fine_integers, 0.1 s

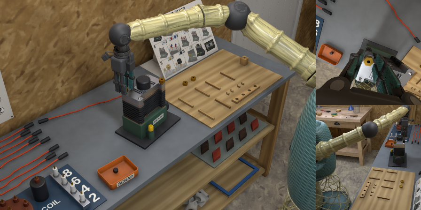R 857 103 240, 0 -1 -100, -11 -99 1, 34. Camera 92 1217 1197, 38 -69 -62, -88 -48 -1
85728,10345,24042,31297,-1683,14,3396

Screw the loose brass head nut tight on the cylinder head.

85773,10352,24059,31346,69,32,0
